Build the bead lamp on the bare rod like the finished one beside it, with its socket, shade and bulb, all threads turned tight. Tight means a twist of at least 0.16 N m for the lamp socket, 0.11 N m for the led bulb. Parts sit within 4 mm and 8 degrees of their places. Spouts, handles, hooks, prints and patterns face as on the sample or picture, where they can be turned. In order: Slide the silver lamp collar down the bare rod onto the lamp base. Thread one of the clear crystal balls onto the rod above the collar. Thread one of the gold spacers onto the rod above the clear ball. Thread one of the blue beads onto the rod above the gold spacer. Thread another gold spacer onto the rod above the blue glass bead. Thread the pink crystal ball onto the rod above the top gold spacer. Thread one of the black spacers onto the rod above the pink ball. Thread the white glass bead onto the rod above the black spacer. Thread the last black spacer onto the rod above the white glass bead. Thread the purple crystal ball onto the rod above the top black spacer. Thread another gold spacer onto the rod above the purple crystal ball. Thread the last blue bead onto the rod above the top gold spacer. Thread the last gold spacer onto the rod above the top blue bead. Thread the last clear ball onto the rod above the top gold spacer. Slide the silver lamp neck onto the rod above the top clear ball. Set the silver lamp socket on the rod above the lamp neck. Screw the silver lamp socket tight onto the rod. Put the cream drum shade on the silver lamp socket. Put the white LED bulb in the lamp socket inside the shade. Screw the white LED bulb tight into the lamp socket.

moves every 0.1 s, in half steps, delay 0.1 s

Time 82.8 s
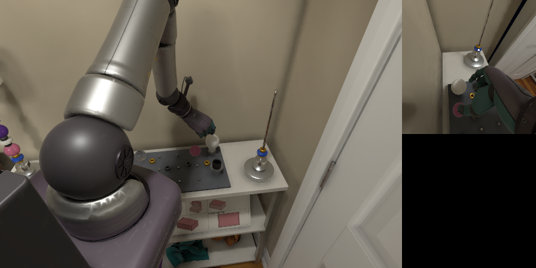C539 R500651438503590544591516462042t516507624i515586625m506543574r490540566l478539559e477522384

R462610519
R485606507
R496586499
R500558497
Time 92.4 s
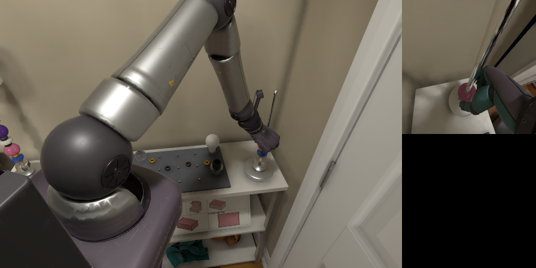C539 R560654417505589544588517456028t516517625i515576626m506544563r490542556l478541551e504525375

R417496441499510496500t499493500i500507500m500499505r500500503l500500503
R389510470497518494500t499496500i500505500m500500506r500499504l500499503
R373524501494524492500m500500506r500499507l501498506
R364534524493528493500m500500506l501499503
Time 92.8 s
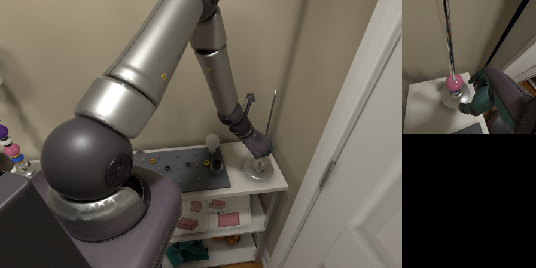C539 R547653409509590543586515450038t515511625i515583626m506544568r490541560l478541554e492522380

R359538532491528492500m500499505r500500504l500500503
R359538535491530492500r500500502l500500502
R357538537491530492500m500500502r500500502
R359540538493530493500
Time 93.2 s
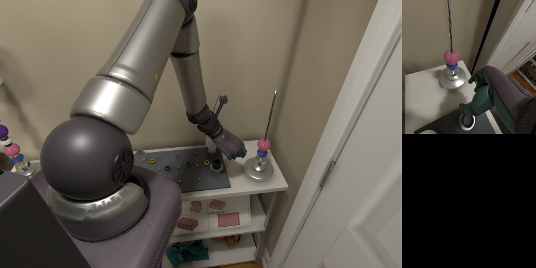C539 R529659414519591538578510439038t515510625i515583626m506543573r490540565l478540558e484527385

R360542537493528493500l501500501
R363548537493526493500
R369556534494524494500
R381568532496518496500
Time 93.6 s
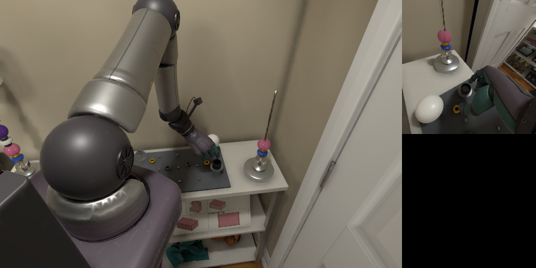C539 R507665420529591531568503427038t515510625i515583626m506543574r490540566l479540559e475537391

R398574526497512497500
R422568519e448590516
R446554512
R472534506
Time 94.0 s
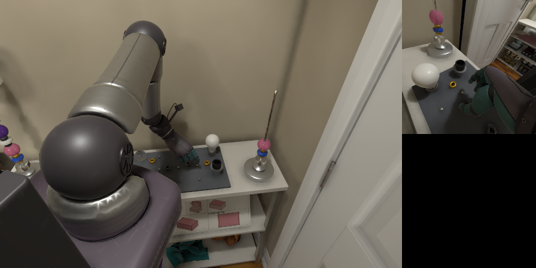C539 R488678425533591526561500421038t515510625i515583626m506543574r490540566l479540559e464555395

hold
hold
hold
hold
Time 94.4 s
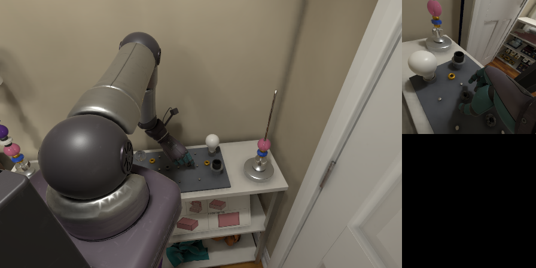C539 R486681426533591526561500421038t515510625i515583626m506543574r490540566l479540559e463557395

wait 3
R504498499
hold
hold
R501498499
hold
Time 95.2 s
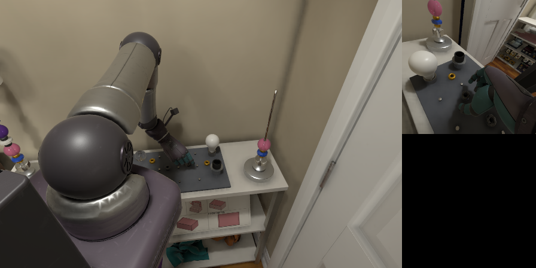C539 R486681426533591526561500421038t515510625i515583626m506543574r490540566l479540559e463557395

hold
R500504497t500511500i500489500
R500510497t501503500i501497500
R500516497t500502500i500498500
R501520499t500503500i500495500
R501520499501502499500t500504500i500494500
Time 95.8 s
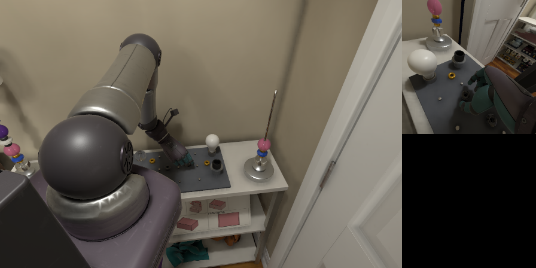C539 R486683426533591526561500421031t515515625i515578626m506543574r490540566l479540559e463559395

R503520497t500504500
R501518496t500503499i500495499
R501516499500500500500t501508498i501491498m500500498r500500498l500500499
R501514499t500502500i500498500m499500500r500499500l500499500
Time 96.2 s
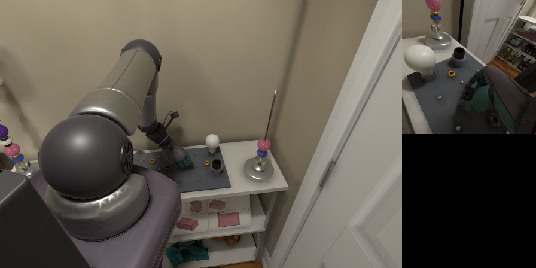C539 R486685426534590526561500421023t515520625i515572626m506543574r490540566l479540559e462562395

R501510499i500503501m500500501r500500501
Rm500500501r500500501l500500501
hold
hold
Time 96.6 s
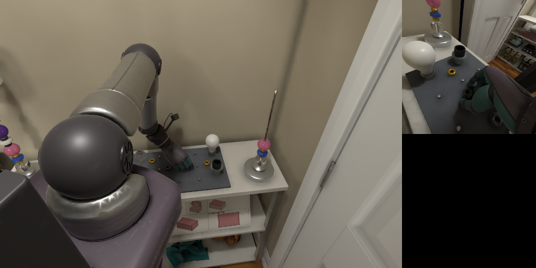C539 R486687426534591526561500421020t515522624i516571626m506543574r490540566l479539559e462564395

R501500499500498500500t499505500i499494500
hold
Rt500506500i500493500
R500502497t500505500i501492499
Rt500505500i501492499
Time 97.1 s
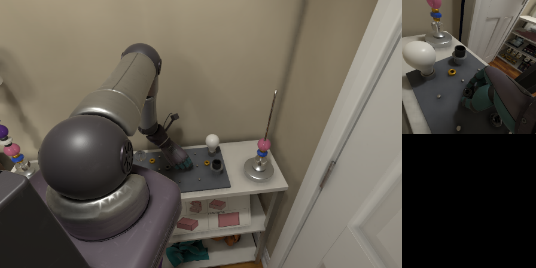C539 R486687426534591526562500421013t515527625i515567626m506543574r490540566l479539560e462564395

Rt500501499i500496499
Rt500506498i501492498m500500499r500500499l500500499
R501498499t500512497i502487496m500500497r500500497l501500497
R501476499t500515496i502485495
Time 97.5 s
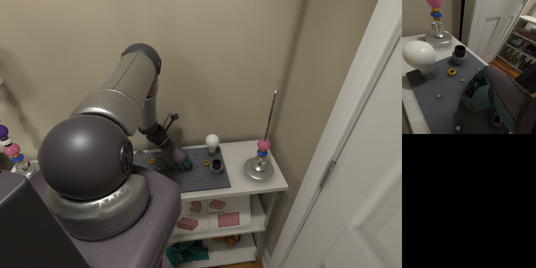C539 R486687426534591526562500421010t516528624i516563626m506543574r490540566l478539559e462564395

R503448497m500500497r500500497l501501497
R513410493500498500500t501515496m500500497r500500497
R523384488500496500500t502515496m500500497r500500497l500500498e514386491
R539368483500492500500m500500497r500500497l500500498
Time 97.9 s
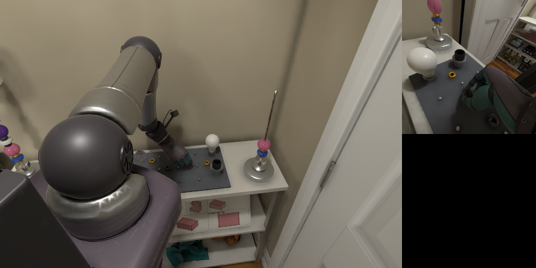C539 R486681426533591526562500421009t515529624i515562625m506543570r490540562l479540556e463558395

R554364477500488500500
R566366473500486500500m500500497r500501497l500501498
R572368470500484500500
R573370468500484500500m500500497r500501498l500501498
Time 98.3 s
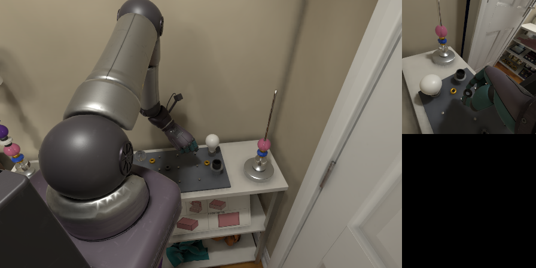C539 R493660423532591528566500425009t515529624i515562625m506544567r490540559l479540553e467536391

R573370468500484500500
R575370470500484500500e529382428
R576370468499484499500m500501499r500501499l500501499
R575370470500482500500
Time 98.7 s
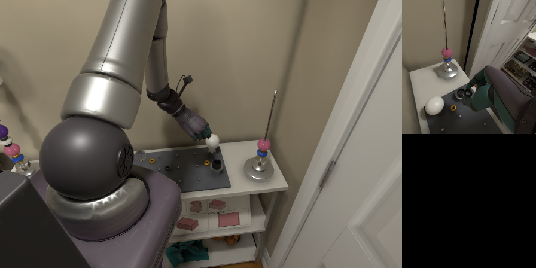C539 R505640419529591531573500431009t515529624i515562625m507544564r490541557l478541551e474515381

R573370468500482500500
R575370470500482500500m500501499r499502499
R575370467499484499500
R575370470500484497500
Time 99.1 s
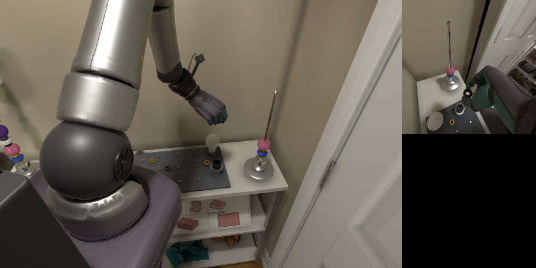C539 R516619414525591534579500439009t515529624i515562625m507545563r490542556l478542551e478498366

R576370468501484499500
R582374474501482499500
R592382481500484500500
R607406496500486500500
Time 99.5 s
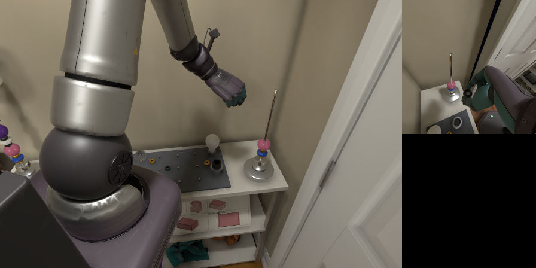C539 R530596409522591536585500448010t515529624i515562625m507545562r490543556l478542551e479484345

R620434514500488500500
R626470531
R621498543500494500500
R598514540
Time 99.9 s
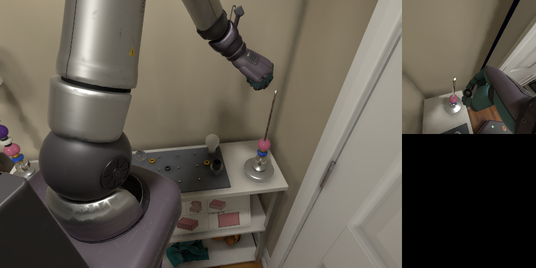C539 R548586412519591537588500453010t515529624i515562625m507545562r490543556l478542551e486485343

R572518532
R543512517
hold
hold
